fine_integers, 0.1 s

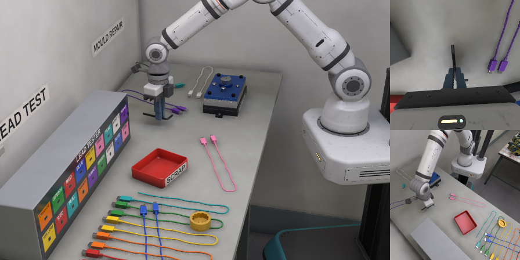R 642 -92 40, 0 0 -100, -55 -83 0, 6. Camera 700 1520 881, -9 -87 -49, -99 11 -1
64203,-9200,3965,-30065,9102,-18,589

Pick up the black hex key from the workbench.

62469,-10177,7396,-30066,9106,8,0
